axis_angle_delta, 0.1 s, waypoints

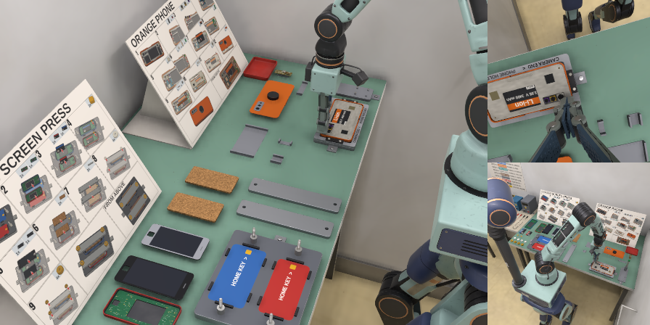R 389 -218 41, -2 -1 -100, -1 100 -1, 0. Base. Camera 177 984 933, 25 -72 -64, -94 -34 2

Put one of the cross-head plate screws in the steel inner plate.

position: 0.0 -0.1 0.2
base: 0.0 0.0 0.0
